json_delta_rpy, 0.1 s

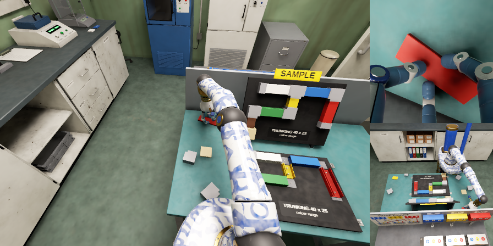R 681 93 883, -5 -23 -97, 22 95 -24, 28, tips 0 -16 144, 24 9 146, -23 8 146. Base. Camera 18 161 1598, 65 8 -76, 12 -99 0

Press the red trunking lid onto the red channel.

{"arm": {"position": {"x": -1.9, "y": -1.2, "z": 11.0}, "grip": 0.09}}
